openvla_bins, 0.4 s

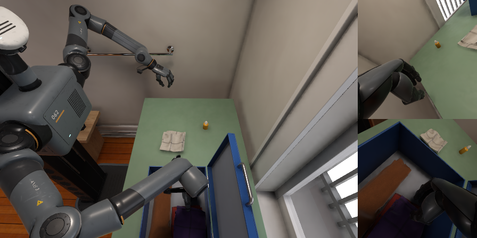R 37 344 710, 0 94 34, 4 -34 94, 30, tips 17 23 124, 26 70 125, 6 70 124, -15 70 121. L -81 -214 1089, 14 62 77, -97 -7 24, 22, tips 17 -27 123, 25 -66 125, 6 -66 125, -14 -66 121. Base. Camera 825, -2 -65 -76

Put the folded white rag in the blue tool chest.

127 111 117 150 128 128 82 128 128 128 128 128 128 128 128 128 128 128 128 128 128 128 128 128 128 60 128 128 128 128 128 128 128 128 128 128 128 128 128 128 128
